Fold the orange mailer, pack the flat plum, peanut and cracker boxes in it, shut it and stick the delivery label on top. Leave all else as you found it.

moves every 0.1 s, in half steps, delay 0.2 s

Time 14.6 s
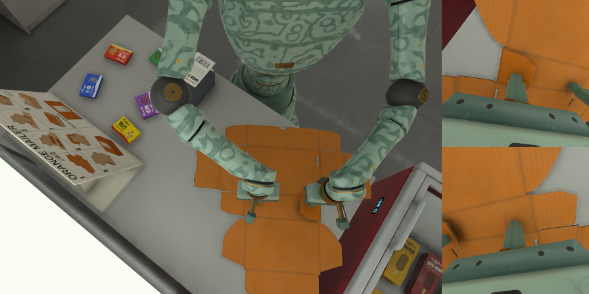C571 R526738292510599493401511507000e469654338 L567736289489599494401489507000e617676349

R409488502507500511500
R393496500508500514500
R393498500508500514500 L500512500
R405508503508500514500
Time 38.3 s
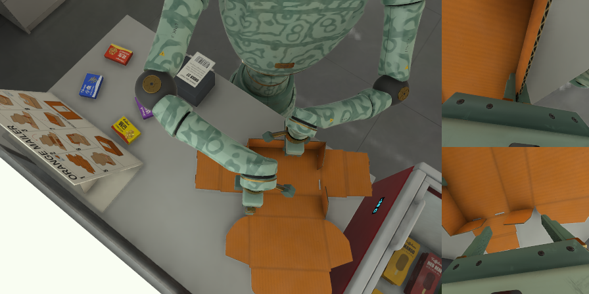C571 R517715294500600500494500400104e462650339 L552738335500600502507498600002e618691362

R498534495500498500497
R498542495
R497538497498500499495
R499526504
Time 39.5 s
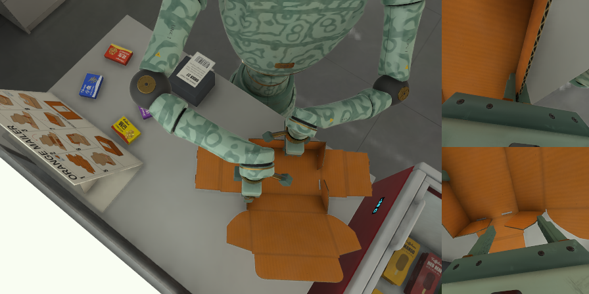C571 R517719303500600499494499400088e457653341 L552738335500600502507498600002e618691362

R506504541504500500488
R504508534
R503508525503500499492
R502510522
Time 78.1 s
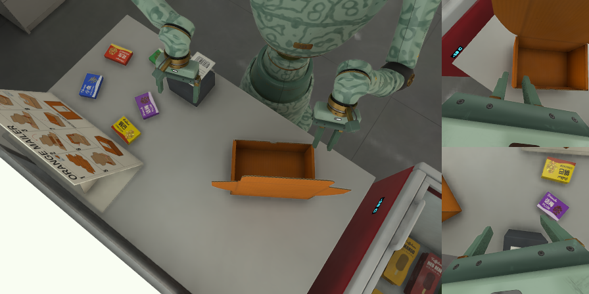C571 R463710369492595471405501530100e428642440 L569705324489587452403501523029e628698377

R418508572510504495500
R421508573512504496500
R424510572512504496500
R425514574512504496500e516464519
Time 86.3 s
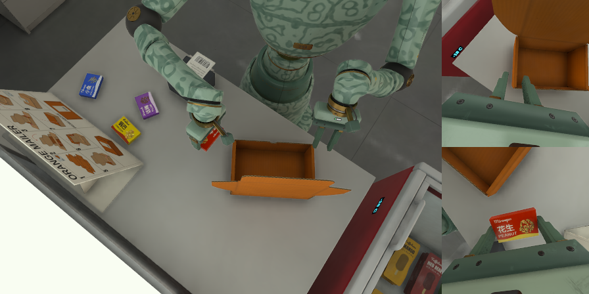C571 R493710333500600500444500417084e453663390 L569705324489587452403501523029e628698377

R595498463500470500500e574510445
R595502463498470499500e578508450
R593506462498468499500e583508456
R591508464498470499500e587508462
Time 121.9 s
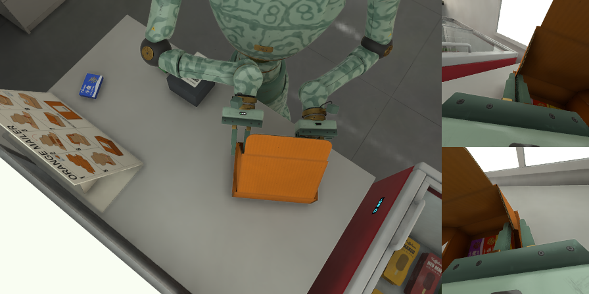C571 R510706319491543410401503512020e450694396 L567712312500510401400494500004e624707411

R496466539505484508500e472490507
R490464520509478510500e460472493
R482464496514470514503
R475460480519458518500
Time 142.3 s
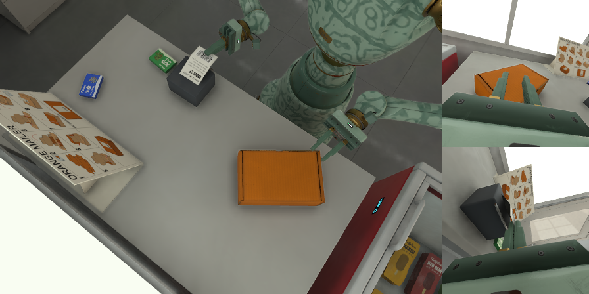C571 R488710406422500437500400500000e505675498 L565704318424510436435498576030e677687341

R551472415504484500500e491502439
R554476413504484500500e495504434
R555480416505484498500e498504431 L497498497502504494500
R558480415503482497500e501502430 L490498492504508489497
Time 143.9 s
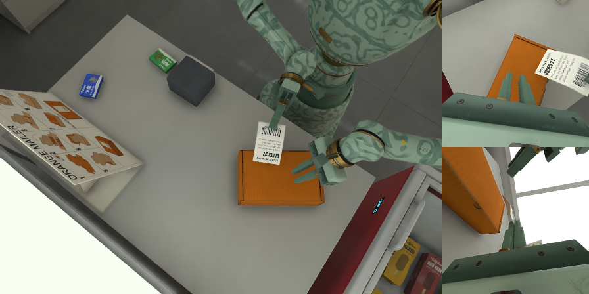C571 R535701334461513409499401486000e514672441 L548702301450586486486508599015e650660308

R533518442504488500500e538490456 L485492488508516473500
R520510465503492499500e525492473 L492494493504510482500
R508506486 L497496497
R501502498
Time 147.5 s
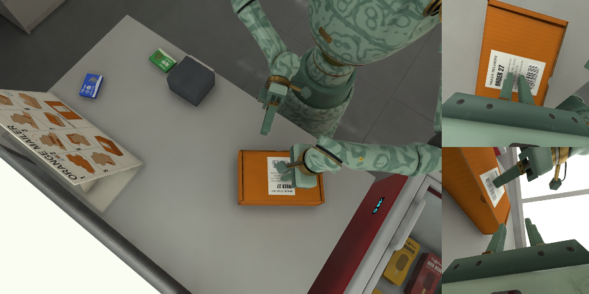C571 R529705335471516406500401483040e509666442 L545719307474596500503500600012e631669309

L500476511
L502474535
L504488553
L502506541
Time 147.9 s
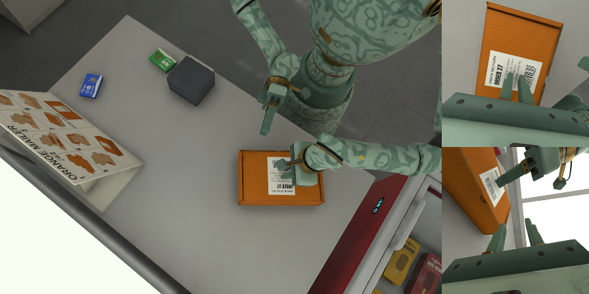C571 R529706335471517406500401483040e509666442 L545716309474597501503500600012e631668309

L501518520
L500522506
L499520502
L501512503
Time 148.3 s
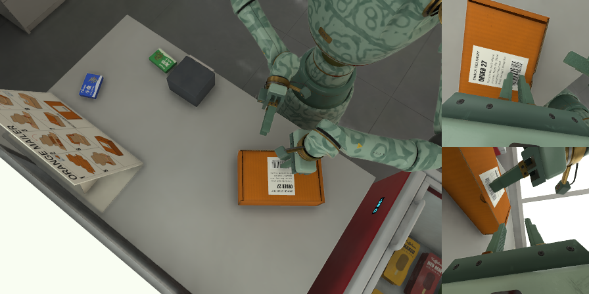C571 R529706335471517406500401483040e509666442 L545719316474597501503500600012e631669310

L502506501
L502492501
L504472501502500501512
L517444506
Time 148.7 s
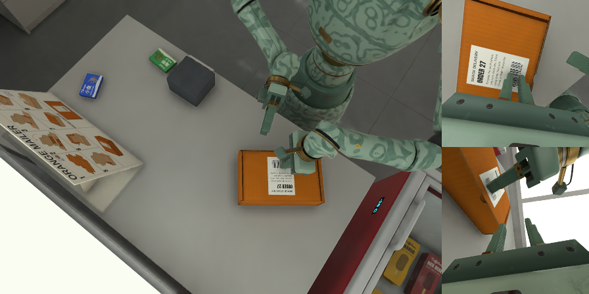C571 R529706335471517406500401483040e509666442 L545719316474597501503500600012e631669310

L532426512500500500524
L545424517
L551428519501500498508
L543446516
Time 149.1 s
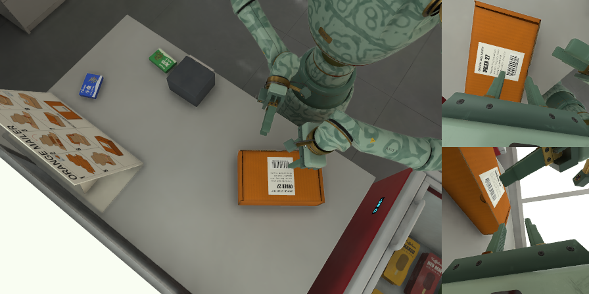C571 R529705335471516406500401483040e509666442 L551705318474596501503500600042e636662306

L530466511
L513482505
hold
hold
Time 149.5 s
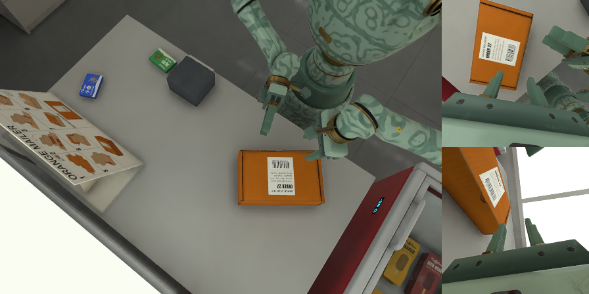C571 R529705335471517406500401483040e509666442 L558697321474597501503500600050e641656305

hold
L501498503
hold
hold
hold
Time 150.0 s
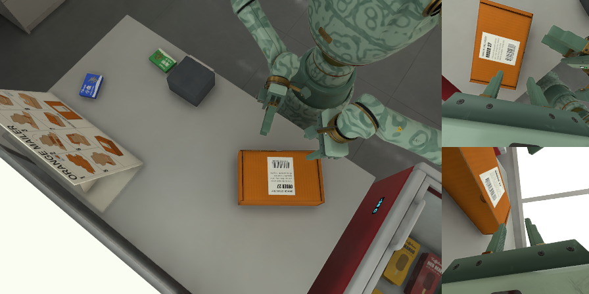C571 R529706335471517406500401483040e509666442 L558696321474597501503500600050e641656305

hold
hold
hold
hold
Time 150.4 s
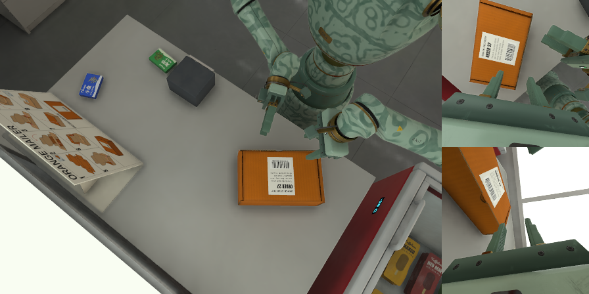C571 R529706335471517406500401483040e509666442 L558696321474597501503500600050e641656305

hold
hold
hold
hold
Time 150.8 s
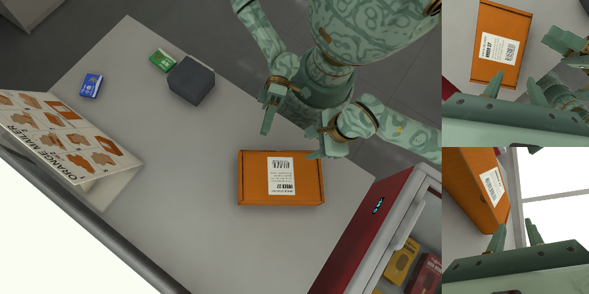C571 R529706335471517406500401483040e509666442 L558696321474597501503500600050e641656305

done
